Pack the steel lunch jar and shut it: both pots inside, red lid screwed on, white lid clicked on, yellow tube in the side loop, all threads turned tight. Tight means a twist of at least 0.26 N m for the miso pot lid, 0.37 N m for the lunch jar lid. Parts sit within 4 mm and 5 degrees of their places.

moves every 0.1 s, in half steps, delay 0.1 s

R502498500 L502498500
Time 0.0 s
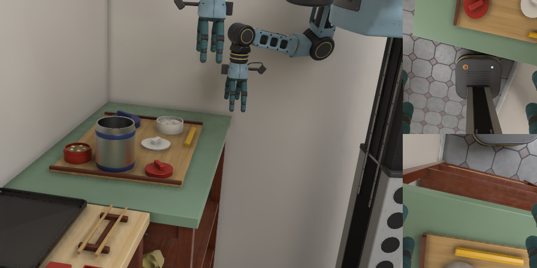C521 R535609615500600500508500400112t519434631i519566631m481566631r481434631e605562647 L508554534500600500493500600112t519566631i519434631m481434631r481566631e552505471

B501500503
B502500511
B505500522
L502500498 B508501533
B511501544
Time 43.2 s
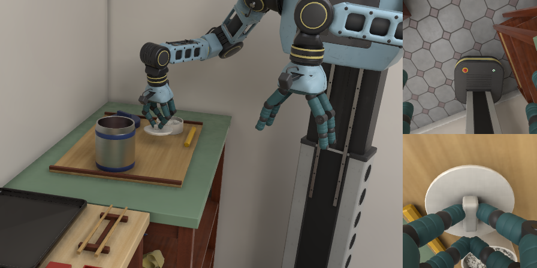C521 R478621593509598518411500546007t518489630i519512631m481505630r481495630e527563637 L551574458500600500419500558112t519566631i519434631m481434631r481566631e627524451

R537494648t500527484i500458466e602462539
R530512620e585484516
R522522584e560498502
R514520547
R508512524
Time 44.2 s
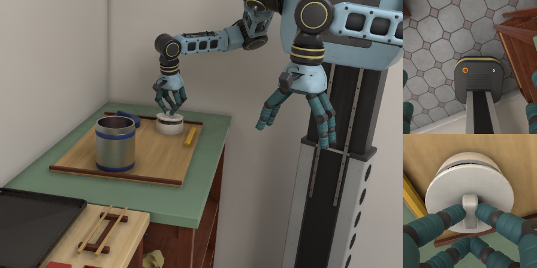C521 R484621621510598518411500546007t518489630i519512631m481505630r481495630e547557644 L551574459500600500419500558112t519566631i519434631m481434631r481566631e627524451

R503500497513500498500
R502504494522500493500
R501508493522500493500
R501512496514500496500
R501514499
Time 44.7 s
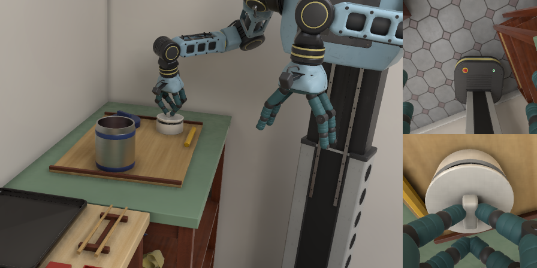C521 R484621621511596525411498546007t518489630i519512631m481505630r481495630e543558643 L551574459500600500419500558112t519566631i519434631m481434631r481566631e627524451

R503514500
R503512500
R503512500
R503514500
R503516500i500457465
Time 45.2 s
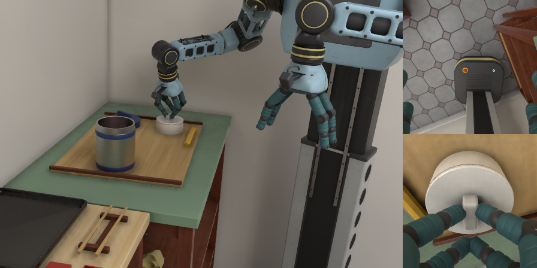C521 R484624620512595529411497546007t518489630i519512631m481505630r481495630e542558643 L551574459500600500419500558112t519566631i519434631m481434631r481566631e627524451

hold
hold
Rt501528483i500458468
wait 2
R501506501
R501498501
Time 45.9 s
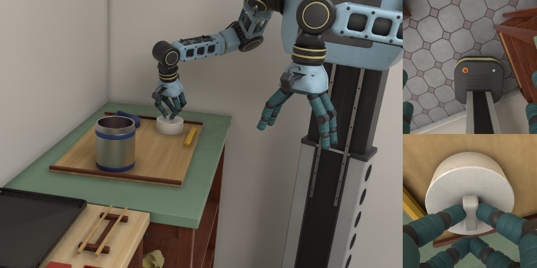C521 R484624620511595529411496546006t518490629i519512631m481505630r481495630e542559643 L551574458500600500419500558112t519566631i519434631m481434631r481566631e627524451

R501482496
R499460486
R495432458
R490408427
R483398399e411498488
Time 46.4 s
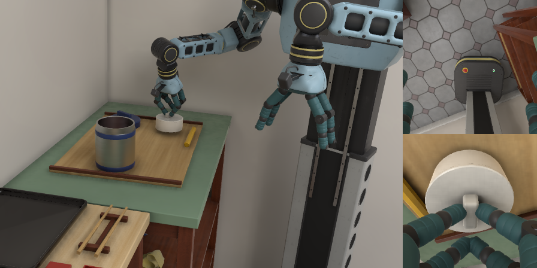C521 R484620618512595529411497546007t519490629i519513631m481505630r481495630e542558643 L550574459500600500419500558112t519566631i519434631m481434631r481566631e627524451

R476400382e372470491
R466406373e339438491
R461414369e322410478
R455422367e315384459
R451428363e323376434
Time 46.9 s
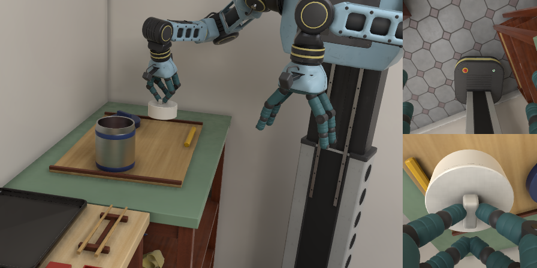C521 R478602596511595530411496546007t519490629i519513631m481505630r481495630e519552641 L551574459500600500419500558112t519566631i519434631m481434631r481566631e627524451

R448436360500500497500e334360409
R441440359
R431448364499502499500
R421454369
R416468372
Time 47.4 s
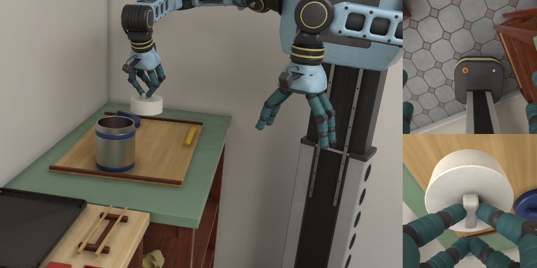C521 R469591572513594531410498544007t519490629i519513631m481505630r481495630e486523623 L551574459500600500419500558112t519566631i519434631m481434631r481566631e627524451

R416482375
R433502395
R453514423
R475514456i501458467
hold
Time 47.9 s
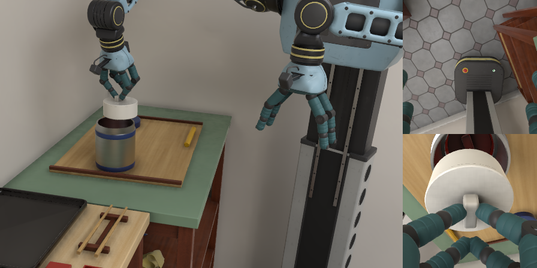C521 R453588548514594532411498546007t519490629i519513631m481505630r481495630e478502592 L551574458500600500419500558112t519566631i519434631m481434631r481566631e627524451

hold
hold
hold
R501498499499500501500
hold
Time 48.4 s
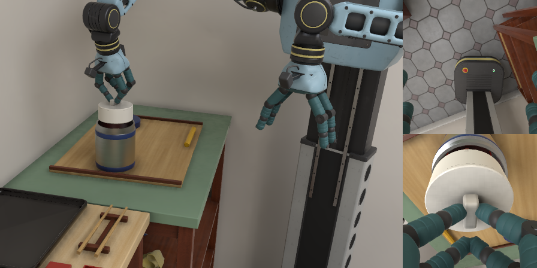C521 R451589546513594530411498546007t519490629i519513631m481505630r481495630e478502589 L551574459500600500419500558112t519566631i519434631m481434631r481566631e627524451

R503502500503500503500
R504506501507500504500t499527483i501458467
R506514502i501457467
R504518501i501458467e501496472
R504526501i501458466e500500473
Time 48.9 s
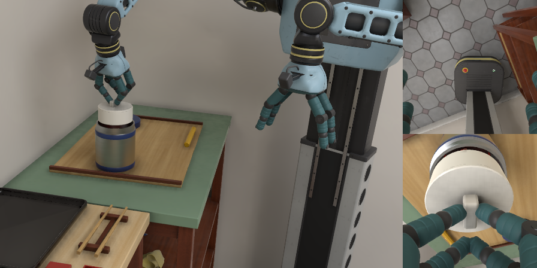C521 R451590546512594532411495546007t518490629i519513631m481505630r481495630e478502587 L551574459500600500419500558112t519566631i519434631m481434631r481566631e627524451

R501532501i501458466e500502470
R503540503i501458466
R503548503i501458466
R504550501i501458466
R503550500i501458466e499518467
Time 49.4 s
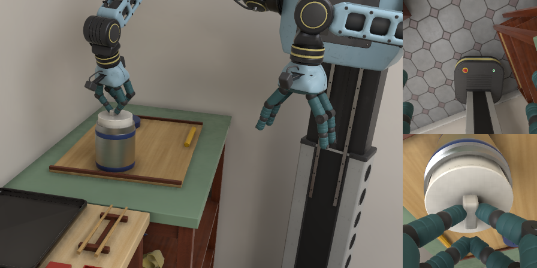C521 R451596546512594533411495546007t518490629i519513631m481505630r481495630e478503583 L551574458500600500419500558112t519566631i519434631m481434631r481566631e627524451

R506542500e502508459
R503534500e504502456
R503522500e506496463
R501514501e505498470
hold
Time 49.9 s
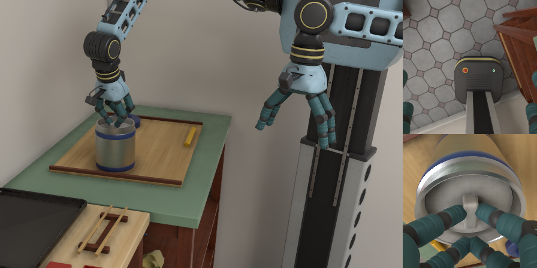C521 R451606546512594533411495546007t518490629i519513631m481505630r481495630e478505576 L551574458500600500419500558112t519566631i519434631m481434631r481566631e627524451

hold
hold
R504498501
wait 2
Rt501521488i501465477m500470477r500530477
R504496501t500508497i500487494m500489494r500511494
Rt500499500i500501500m500501500r500499500
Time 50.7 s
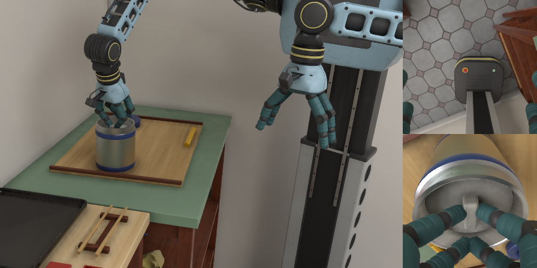C521 R451607546511594533411495546007t518489629i519513631m481505630r481495630e479504575 L551574459500600500419500558112t519566631i519434631m481434631r481566631e627524451

R504494501t500497500i500503500m500503500r500497500
R503478500t500495500i500504500m500505500r500495500
R502460507500498500500t500484500i500513499m500517500r500483500
R500448540499490499500t500486501m500517501r500483501
R496448580498478496500t500492501i500508500m500514501r500486501
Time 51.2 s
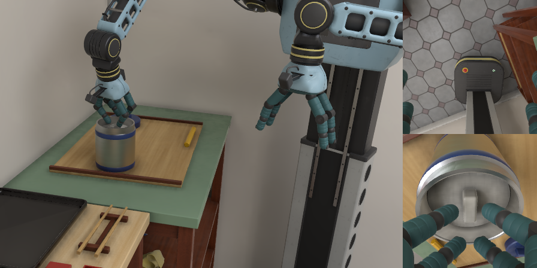C521 R451604546511594533411495545027t518478630i519522631m481515630r481485630e479503576 L551574458500600500419500558112t519566631i519434631m481434631r481566631e627524451

R493466617495462493500i500502500
R490486641494446489500
R489506654489432485500m500502500e517502638
R491518658486420485500r500499500e527508639
R494528655484412485500e536500623
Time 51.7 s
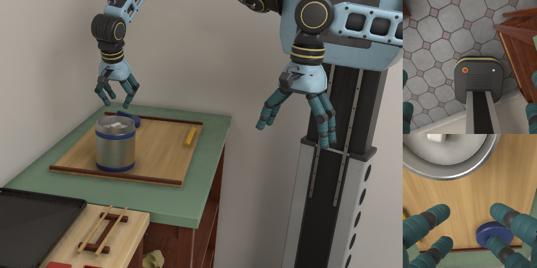C521 R448599569507595530402502517036t518474631i519526631m481526631r481475631e480498597 L551574459500600500419500558112t519566631i519434631m481434631r481566631e627524451

R498532653481408486500e541486598
R498536653478406489500e541474571
R496538655475406489500e539478559
R492542656473412492500
R489548654474418493500
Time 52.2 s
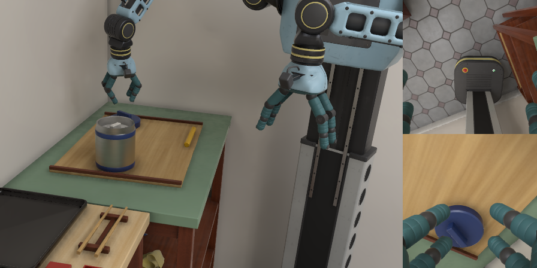C521 R446606598501599517410508457036t518474631i519526631m481526631r481474631e487495617 L551574458500600500419500558112t519566631i519434631m481434631r481566631e627524451

R489560645474428496500
R491568631479438497500
R496566598484456500500
R499556561492472501500
R502536531
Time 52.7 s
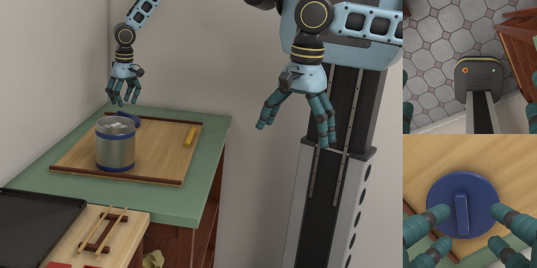C521 R443618623500600501436501423036t518474631i519526631m481526631r481474631e492502627 L551574459500600500419500558112t519566631i519434631m481434631r481566631e627524451

R502518513500492500500
hold
hold
hold
hold
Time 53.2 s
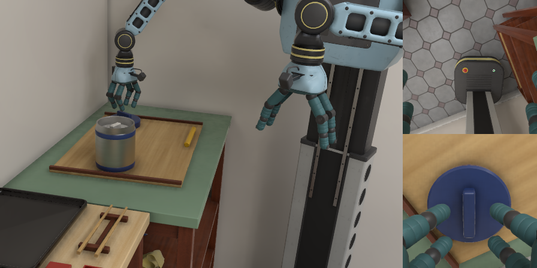C521 R443622625500600500440500420036t518474631i519526631m481526631r481474631e491506628 L551574458500600500419500558112t519566631i519434631m481434631r481566631e627524451

R504508501t500504500i500496500m500495500r500505500
R504518501
R504530501t500504500i500496500m500495500r500505500
R501536501500500503500t500504500i500496500m500495500r500505500
R501534501t500504500i500496500m500495500r500505500
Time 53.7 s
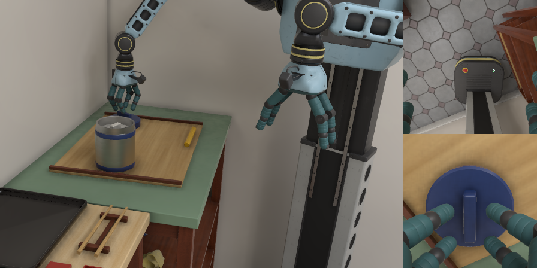C521 R443624625500600500440500420029t518478631i519523631m481522631r481478631e491508628 L551574459500600500419500558112t519566631i519434631m481434631r481566631e627524451

R501526501t500504500i500496500m500495500r500505500
R503516500t500504500i500496500m500495500r500505500
Rt500504500i500496500m500495500r500505500
Rt500504500i500496500m500495500r500505500
Rt500504500i500496500m500495500r500502500
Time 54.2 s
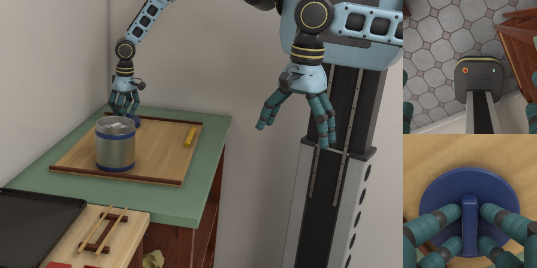C521 R443629626499600500440500420016t518485631i519517631m481514631r481486631e489512627 L551574459500600500419500558112t519566631i519434631m481434631r481566631e627524451

Rt500504500i500496500m500499500r500500499
Rt500499500i500496500m500500499
Rt500501500i500499500m500497499r500503499
Rt501513494i500483492m500479490r500521491
Rt501524487i500468480m500465478r500535479
Rt500530480i500459468m500457466r500543467
R504494501t500528482m500458467
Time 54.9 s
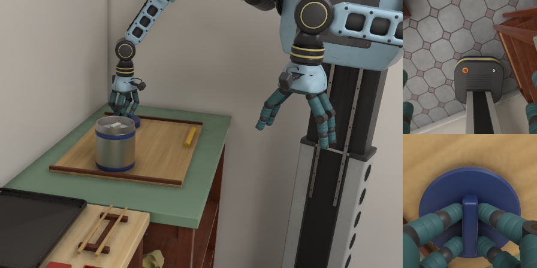C521 R443629625499600500440500420008t519488630i519513630m481512631r481488631e489512627 L551574459500600500419500558112t519566631i519434631m481434631r481566631e627524451

R504478498r500541468
R505456491500498500500t500527483
R505424467500490500500
R506398439500478500500
R509388409500466500500
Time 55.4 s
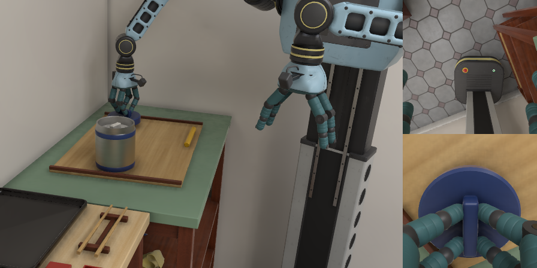C521 R443626625499600500441500420007t519489629i519512630m481512631r481488630e491508628 L551574459500600500419500558112t519566631i519434631m481434631r481566631e627524451

R512388387499456499500
R512398372499448499500e512444487
R513408362499444499500
R514420355500440500500
R514430349500438500500
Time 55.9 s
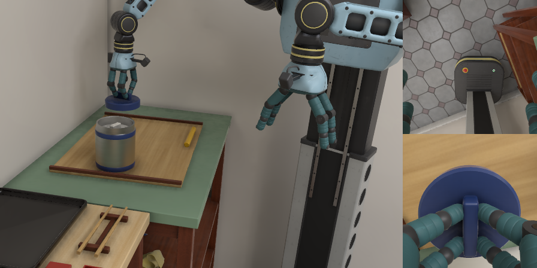C521 R445604603499600500466500406007t519489629i519512630m481512631r481488630e494494627 L551574458500600500419500558112t519566631i519434631m481434631r481566631e627524451

R515440345500436500500
R515450342499438499500
R514460339499440499500
R514472339499444499500
R514486349497454500500
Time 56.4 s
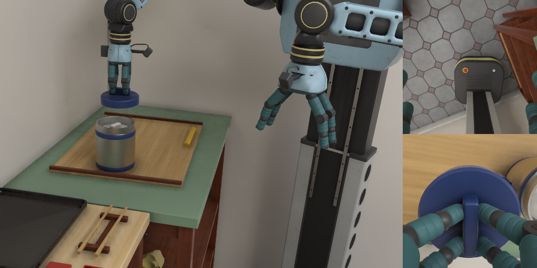C521 R447594576500600500503500400007t519489629i519512630m481512631r481489630e490498624 L551574459500600500419500558112t519566631i519434631m481434631r481566631e627524451

R510498365497464500500e472732459
R508508392497476503500e487708446
R509518417499484501500
R511518443500490503500
hold
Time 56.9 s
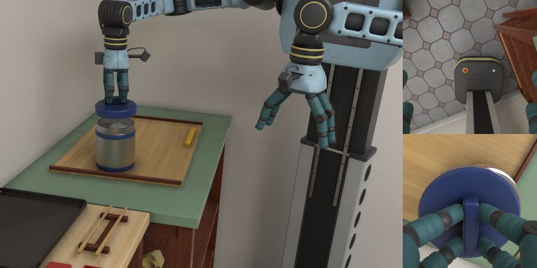C521 R449593548501600500532499405007t519489629i519512630m481512631r481489630e485534617 L550574459500600500419500558112t519566631i519434631m481434631r481566631e627524451

hold
hold
hold
hold
hold
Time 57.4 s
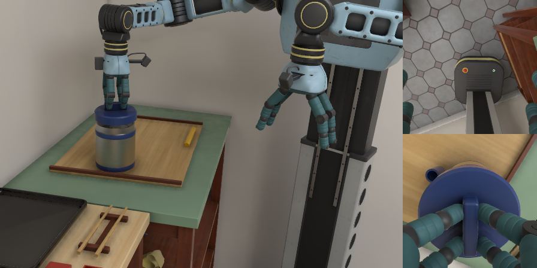C521 R450594544500600500534500406007t519489629i519512630m481512631r481489630e484539613 L551574459500600500419500558112t519566631i519434631m481434631r481566631e627524451

hold
R504506501496500502500
R504514501493500502500t500526484i500459467
R503522503493500502500
R503524503
R503522503
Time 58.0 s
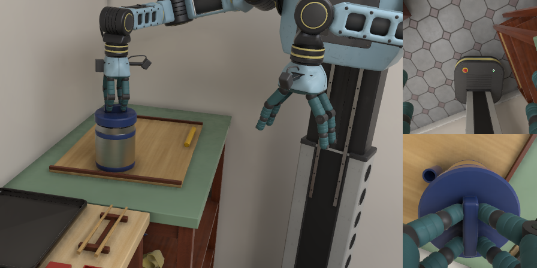C521 R450596544499600497534498406007t519489629i519512630m481512631r481489630e485539614 L551574459500600500419500558112t519566631i519434631m481434631r481566631e627524451

R504518501499504501500
R503510500500526500500
R504504501500556500500
R504502501500594500500
R506502500500626500500
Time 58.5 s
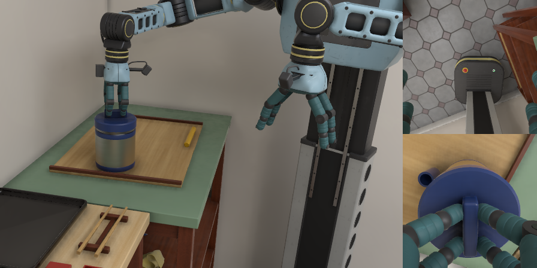C521 R450600544498600497524497403007t519489630i519512630m481512631r481489630e485540614 L551574459500600500419500558112t519566631i519434631m481434631r481566631e627524451

R506502500500646500500
R506502500500654500500
R506502500500658500500
R506502500499658501500
R504502498499660501500
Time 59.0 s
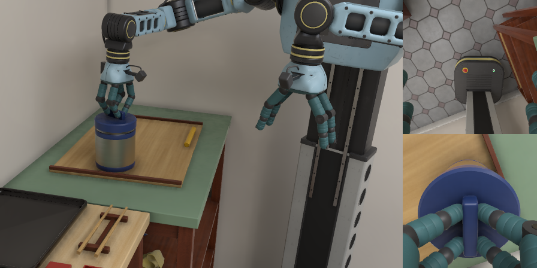C521 R450600544497600499438497421007t519489630i519512630m481512631r481489630e486543613 L551574459500600500419500558112t519566631i519434631m481434631r481566631e627524451

R504502498499660501500
R504502498500660500500
R504502498500658500500
R504502498500658500500
R504502498500656500500
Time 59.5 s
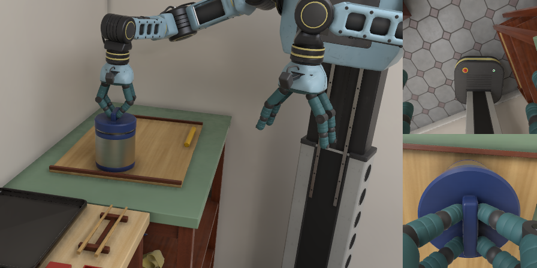C521 R450600544497600503401497515007t518489630i519512630m481512631r481489630e488550610 L551574459500600500419500558112t519566631i519434631m481434631r481566631e627524451

R503502500500640500500
R503502500500616500500
R503502500500576500500
hold
hold
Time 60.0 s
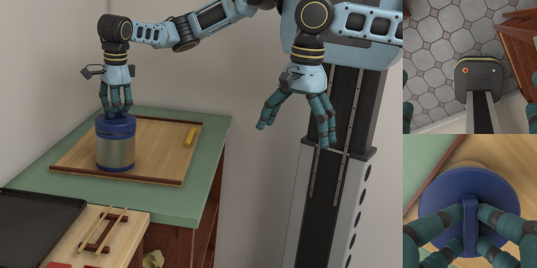C521 R450600544501600504448497585007t518489630i519512630m481512631r481489630e490556606 L551574459500600500419500558112t519566631i519434631m481434631r481566631e627524451

hold
Rt500526485i501459467m501458466r501540469
hold
Rt500520489i501467477m501465477r501533479
R503500500t500507497i500487494m500487494r500512495
R504498501t500499500i500501500m500501500r500499500
Rt500497500i500503500m500503500r500497500
R504494501t500495500i500505500m500505500r500495500
R503482500496502502500t500492501i500507500m500507500r500492500e492484509
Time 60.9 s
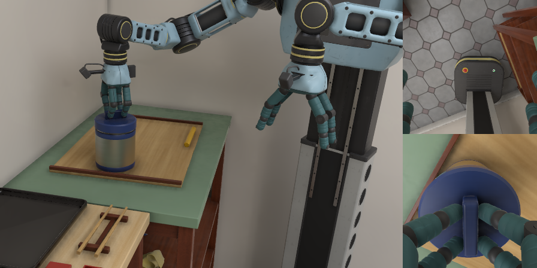C521 R450600544501600504454497589012t518487630i519515630m481514631r481486631e490557606 L551574459500600500419500558112t519566631i519434631m481434631r481566631e627524451

R501468501493498502500t500494501m500507500e487470518
R503466503493482502500m500504500r500496500e486466519
R503472503496458502500
R504484501497422500500
R503490500500392500500
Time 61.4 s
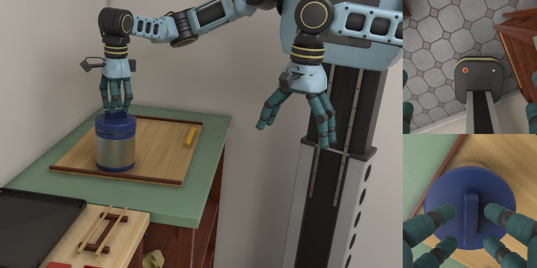C521 R450596544500600501448499585025t518480631i519521631m481521631r481479631e489552609 L551574459500600500419500558112t519566631i519434631m481434631r481566631e627524451

R503496500500372500500
R501496501500362500500
R503498503500358500500
R503498503500356500500
R504498501500356500500
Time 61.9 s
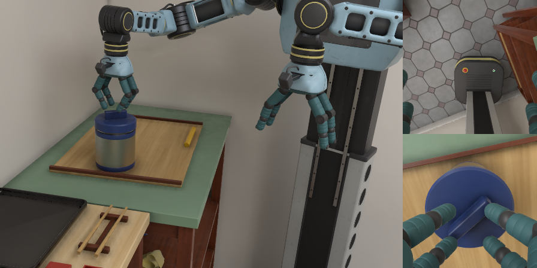C521 R450595544499600500405499531026t518480631i519522631m481521631r481479631e487547611 L551574458500600500419500558112t519566631i519434631m481434631r481566631e627524451

R503498500500356500500
R503498500500356500500
R503498500500356500500
R503498503501358499500
R503498503500358500500
